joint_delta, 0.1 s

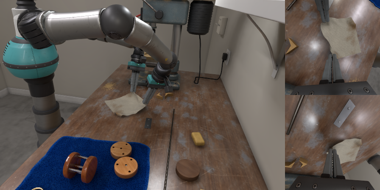R joints -66 123 31 84 137 -62 -77, 379 -303 44, -15 36 -92, -96 18 23, 2. L joints 78 -10 -91 48 -78 80 -43, 391 -170 42, -29 -24 -93, -95 18 25, 2. Torso joints 308. Camera -61 -915 466, 50 73 -46, 84 -55 4

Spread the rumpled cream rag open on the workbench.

R494506502493502499500523 L499490502473503506485524
